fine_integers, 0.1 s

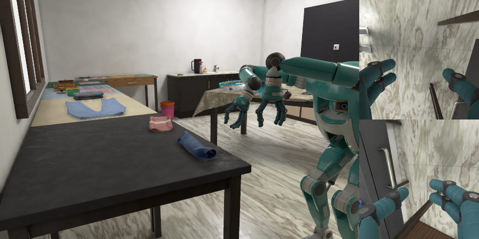R 641 -177 848, 58 -2 -81, -81 3 -58, 31, tips 0 -24 146, 12 24 147, -12 23 147. L 649 109 918, 4 0 -100, 100 1 4, 71, tips 0 45 145, 12 -43 146, -12 -43 146. Base. Camera 1389 912 1188, -39 -89 -24, -91 40 -2
64112,-17683,84801,-18401,19019,-6141,3069,0,-2446,14560,1152,2352,14661,-1151,2312,14671,64904,10941,91838,21873,22125,390,7055,0,4471,14534,1151,-4304,14643,-1152,-4283,14635,0,0,0

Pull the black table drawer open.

69306,-19245,83087,-17667,18090,-7192,3066,0,-2453,14574,1151,2356,14656,-1152,2347,14689,65416,10844,91838,21822,22068,518,7170,0,4554,14532,1152,-4380,14641,-1151,-4353,14633,23,-10,0
